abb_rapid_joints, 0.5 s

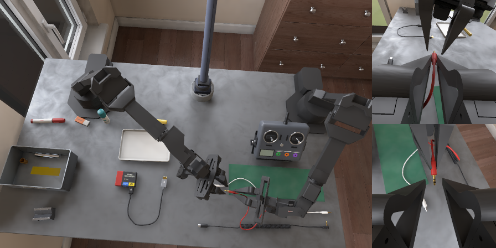R joints 54 40 63 15 35 149, 431 85 103, 28 63 -73, 95 -28 12, 25. L joints 20 33 93 77 73 60, 442 125 103, -22 -91 -34, -98 21 5, 7. Camera 579 -45 999, -39 -1 -92, -7 100 1
T_ROB_R: MoveAbsJ [53.7,40.0,63.2,14.9,35.1,148.5], vmax, fine, tool0;
T_ROB_R: g_MoveTo 25.3;
T_ROB_L: MoveAbsJ [20.5,32.7,93.2,77.4,72.9,60.3], vmax, fine, tool0;
T_ROB_L: g_MoveTo 6.9;

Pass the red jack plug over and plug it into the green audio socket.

T_ROB_R: MoveAbsJ [50.9,28.3,77.7,19.0,33.1,142.5], vmax, fine, tool0;
T_ROB_R: g_MoveTo 25.1;
T_ROB_L: MoveAbsJ [20.3,32.7,92.7,76.2,74.1,60.3], vmax, fine, tool0;
T_ROB_L: g_MoveTo 2.0;
